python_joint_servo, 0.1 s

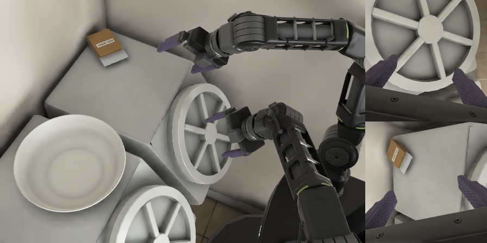R joints 10 6 40 91 -49 67 113, 574 -165 1243, 62 -13 -77, -77 -25 -58, 110. L joints -20 8 38 119 -46 55 -42, 398 -71 1093, 50 -13 -86, -72 48 -49, 99. Torso joints 542. Camera 361 523 2043, 13 -53 -84, -92 -38 9
right.servo_j([0.168, 0.098, 0.707, 1.582, -0.850, 1.167, 1.976])
right.gripper.move(0.110)
left.servo_j([-0.347, 0.147, 0.661, 2.084, -0.803, 0.964, -0.732])
left.gripper.move(0.099)
torso.move(0.542)

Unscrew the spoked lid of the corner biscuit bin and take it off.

left.servo_j([-0.419, 0.231, 0.682, 2.127, -1.010, 0.992, -0.847])
